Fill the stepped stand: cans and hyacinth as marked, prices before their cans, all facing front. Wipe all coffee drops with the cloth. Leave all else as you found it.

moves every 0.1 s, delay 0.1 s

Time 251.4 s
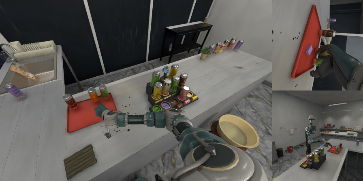C547 R441662348510563577401500513071t515503625i524590626m506590626r490540566l479539559e542620308 E472546

R462510492507505498500
R472507494
R485503497
hold
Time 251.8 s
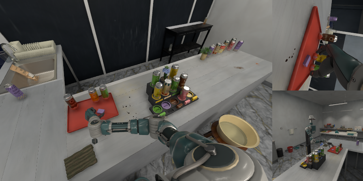C547 R430665346515558580402500518071t515503625i524590626m506590626r490540566l479539559e530623304 E472546

hold
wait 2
R499500499
hold
R500500499
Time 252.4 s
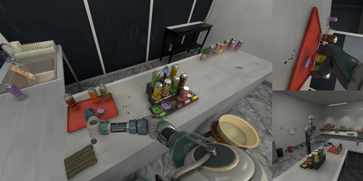C547 R429665346515558580402500518071t515503625i524590626m506590626r490540566l479539559e528623303 E472546

hold
R500500499
hold
R500502501
R501506506501498500500
R502512511
R503516515
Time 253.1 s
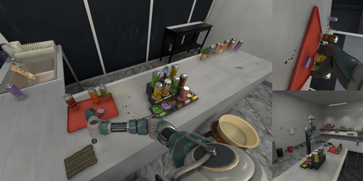C547 R430667348513557581401500516071t515503625i524590626m506590626r490540566l479539559e529623304 E472546

R503517515
R503515514
R502512511
R501508507
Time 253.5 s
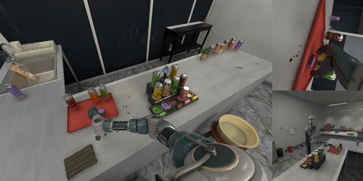C547 R431673355513557581401500516071t515503625i524590626m506590626r490540566l479539559e528623303 E472546

R500505504
R500502501
hold
Rm500499500
